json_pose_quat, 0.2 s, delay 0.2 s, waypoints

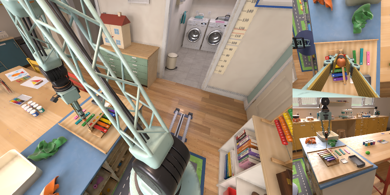R 645 -112 1006, 0 0 -100, 98 -22 0, 32. Camera 17 136 1648, 32 -65 -69, -90 -44 0
{"arm": {"position": [0.645, -0.112, 1.006], "rotation": [0.002, -0.780, -0.626, 0.000], "gripper": 0.032}}

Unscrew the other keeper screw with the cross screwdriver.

{"arm": {"position": [0.642, -0.111, 1.004], "rotation": [0.000, -0.541, -0.841, -0.001], "gripper": 0.000}}
